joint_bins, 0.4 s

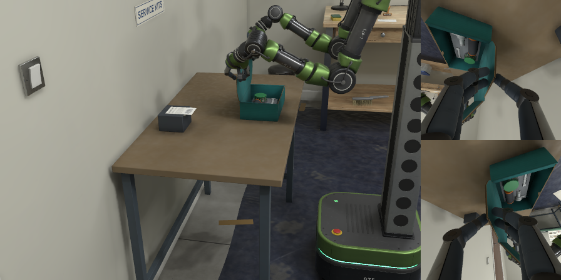R joints 9 10 111 26 -75 -156, 592 -161 1006, 14 62 -77, -97 24 2, 6, tips 0 -11 146, 12 10 147, -12 13 147. L joints 10 12 109 29 -75 -158, 600 165 1008, 12 -63 -76, 98 20 -2, 6, tips 0 12 146, 12 -11 147, -12 -11 147. Torso joints 657. Base. Camera 270 1984 1596, 22 -88 -43, -97 -22 -4

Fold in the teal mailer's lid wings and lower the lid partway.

123 116 143 105 136 154 1 128 134 125 128 124 126 128 124 126 123 115 144 105 137 153 0 128 124 126 128 131 127 128 131 126 128 128 128 128
